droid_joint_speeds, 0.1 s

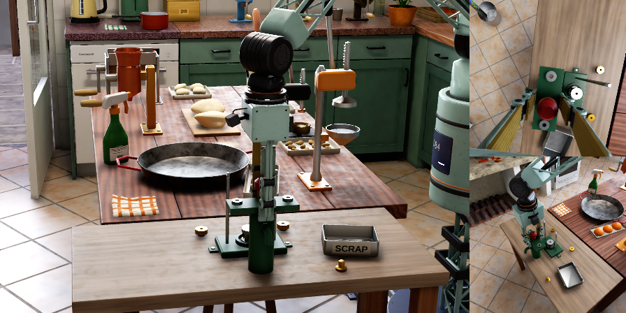R joints -35 56 72 0 52 34, 820 546 918, 0 0 -100, 1 -100 0, 57. Torso joints 160. Camera 1190 2127 1562, -18 -93 -31, -98 18 1

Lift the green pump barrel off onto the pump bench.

[0.00, 0.00, 0.00, 0.00, 0.00, 0.00, 0.76, 0.000]
